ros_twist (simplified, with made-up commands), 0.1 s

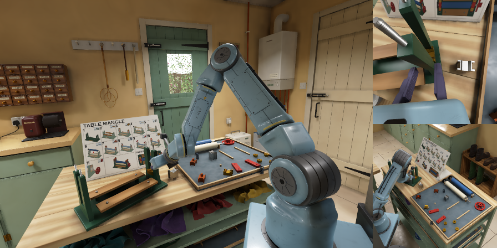R 552 -130 965, 74 -26 -61, -33 -94 0, 35. Base. Camera 144 460 1291, 41 -89 -21, -91 -41 -6

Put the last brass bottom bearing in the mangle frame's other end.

twist: {linear: {x: -0.075, y: -0.033, z: 0.050}, angular: {x: -0.13, y: 0.19, z: 0.18}}
gripper: {position: 0.035}
cmd_vel: {linear: {x: 0.000, y: 0.000}, angular: {z: 0.00}}
